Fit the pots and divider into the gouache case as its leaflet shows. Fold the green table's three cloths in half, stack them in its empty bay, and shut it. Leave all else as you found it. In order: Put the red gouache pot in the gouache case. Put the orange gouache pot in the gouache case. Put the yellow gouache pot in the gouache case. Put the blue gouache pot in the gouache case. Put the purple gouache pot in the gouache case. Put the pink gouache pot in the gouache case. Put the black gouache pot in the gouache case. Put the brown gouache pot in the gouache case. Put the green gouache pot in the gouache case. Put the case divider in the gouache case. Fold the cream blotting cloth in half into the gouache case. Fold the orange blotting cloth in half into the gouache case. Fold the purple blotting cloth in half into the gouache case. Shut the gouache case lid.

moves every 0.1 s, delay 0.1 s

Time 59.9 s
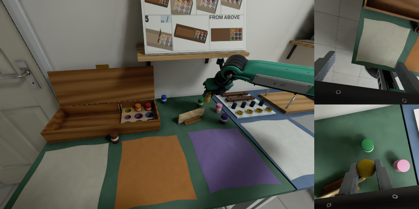C536 R563587389492586550599500516029e639537303 L394527314500600500598500522110e369488226 E488536

R453499491
R452498491
R453498492
R453499492
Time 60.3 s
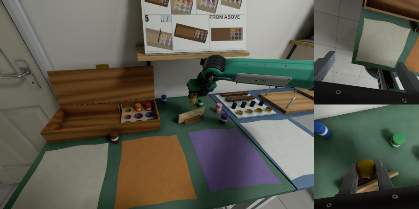C536 R546587386492587550599499516029e628530312 L394527314500600500598500522110e369488226 E488536

R453499492e464486523
R453499491e462486522
R453499491e462488521
R454499491e460491520
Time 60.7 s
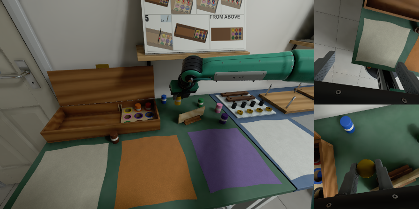C536 R524587382493587550599499516029e613524322 L394527314500600500598500522110e369488226 E488536

R454499491e459492518
R453499491e459492516
R453499491
R454499492
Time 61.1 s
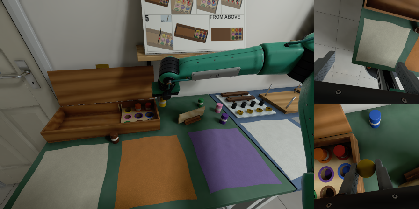C536 R504587379493587550599499516029e597520329 L394527314500600500598500522110e369488225 E488536

R454499492
R454499491
R454499491500500501500e455497507
R455500492
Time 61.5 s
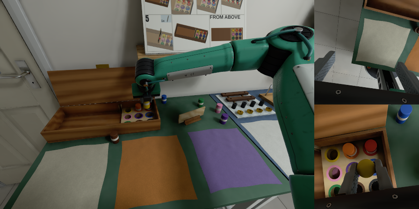C536 R485587376493587549599499516029e578519334 L394527314500600500598500522110e369488225 E488536

R458508496
R462517502
R471523514
R480524523
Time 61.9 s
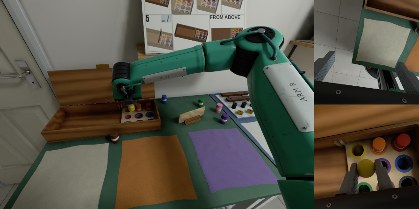C536 R468589374493587549599500516029e561520337 L394527314500600500598500522110e369488226 E488536

R490518526
R496509522
R500502513
R501499504
